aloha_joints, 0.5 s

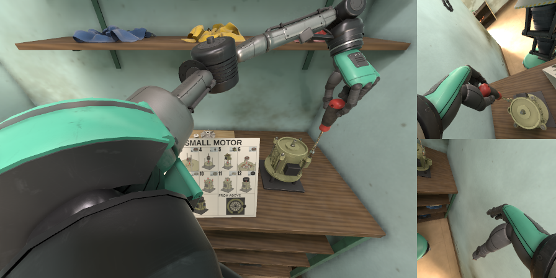R joints 113 105 -59 127 -72 99 -161, 260 -376 481, 0 0 -100, 99 14 0, 96, tips 15 -12 123, 21 106 124, 4 106 125, -13 107 122, -28 104 102. L joints 104 35 -87 54 127 -98 -86, 542 195 389, 12 1 -99, 35 94 5, 14, tips 17 -26 124, 15 -66 125, 7 -45 63, -10 -43 56, -22 -42 51. Torso joints 417. Base. Head 57 39. Camera 50 72 587, 42 65 -63, 84 -55 -1
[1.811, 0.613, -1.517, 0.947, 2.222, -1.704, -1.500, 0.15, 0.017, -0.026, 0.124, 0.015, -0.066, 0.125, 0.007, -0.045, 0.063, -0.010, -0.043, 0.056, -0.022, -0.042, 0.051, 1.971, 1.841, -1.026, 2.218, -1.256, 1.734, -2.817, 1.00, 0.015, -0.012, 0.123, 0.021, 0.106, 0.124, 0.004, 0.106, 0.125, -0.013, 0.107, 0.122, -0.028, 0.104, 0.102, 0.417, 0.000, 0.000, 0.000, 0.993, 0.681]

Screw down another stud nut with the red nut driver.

[1.814, 0.459, -1.507, 0.731, 2.177, -1.915, -1.772, 0.00, 0.021, -0.064, 0.108, 0.022, -0.029, 0.107, 0.007, -0.045, 0.063, -0.010, -0.043, 0.056, -0.022, -0.042, 0.051, 1.971, 1.842, -1.026, 2.217, -1.255, 1.734, -2.818, 1.00, 0.015, -0.012, 0.123, 0.021, 0.106, 0.124, 0.004, 0.106, 0.125, -0.013, 0.107, 0.122, -0.028, 0.104, 0.102, 0.417, 0.000, 0.000, 0.000, 0.992, 0.681]
